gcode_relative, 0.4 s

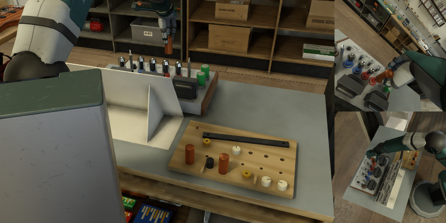R 624 -350 277, -1 0 -100, 84 -54 0, 23, tips 15 28 124, 23 66 126, 6 66 125. Base. Camera -492 -138 767, 80 -14 -59, -20 -98 -3

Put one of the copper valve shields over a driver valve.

G91 G1 X87.8 Y36.4 Z-22.8 A-0.1 B0.0 C6.1 S8.0
